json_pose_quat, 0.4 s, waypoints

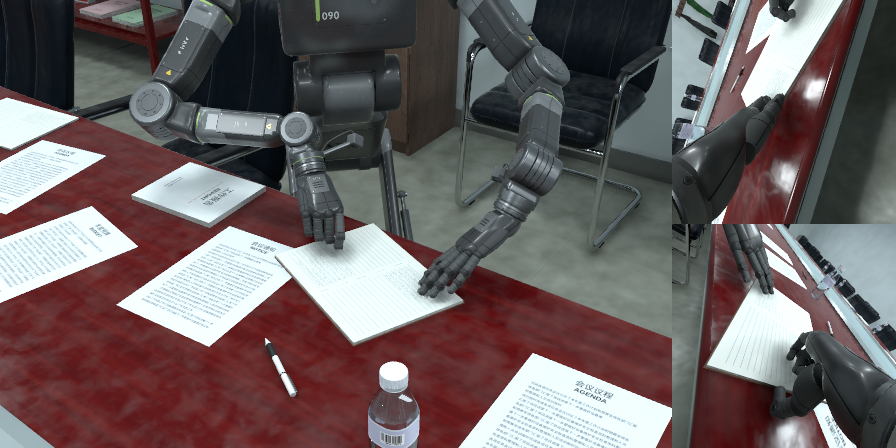R 451 -89 2, 17 3 -98, 97 18 18, 28, tips 15 17 107, 16 75 107, 6 44 74, -10 40 66, -21 39 60. L 607 151 -9, 24 6 -97, -15 99 2, 32, tips 56 -104 74, 26 -146 93, 3 -156 99, -18 -145 98, -39 -121 88. Camera 1675 -188 796, -85 7 -52, 11 99 -4
{"right": {"position": [0.451, -0.089, 0.002], "rotation": [0.056, 0.637, 0.766, 0.068], "gripper": 0.028, "thumb": [0.015, 0.017, 0.107], "index": [0.016, 0.075, 0.107], "middle": [0.006, 0.044, 0.074], "ring": [-0.010, 0.040, 0.066], "little": [-0.021, 0.039, 0.060]}, "left": {"position": [0.607, 0.151, -0.009], "rotation": [0.125, -0.075, 0.989, 0.022], "gripper": 0.032, "thumb": [0.056, -0.104, 0.074], "index": [0.026, -0.146, 0.093], "middle": [0.003, -0.156, 0.099], "ring": [-0.018, -0.145, 0.098], "little": [-0.039, -0.121, 0.088]}}

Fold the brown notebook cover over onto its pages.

{"right": {"position": [0.449, -0.090, 0.002], "rotation": [0.056, 0.637, 0.765, 0.069], "gripper": 0.026, "thumb": [0.016, 0.018, 0.107], "middle": [0.006, 0.044, 0.075], "little": [-0.021, 0.038, 0.060]}, "left": {"position": [0.605, 0.154, -0.020], "rotation": [0.119, -0.069, 0.989, 0.050], "gripper": 0.016, "index": [0.030, -0.138, 0.102], "middle": [0.006, -0.145, 0.111], "little": [-0.040, -0.122, 0.085]}}
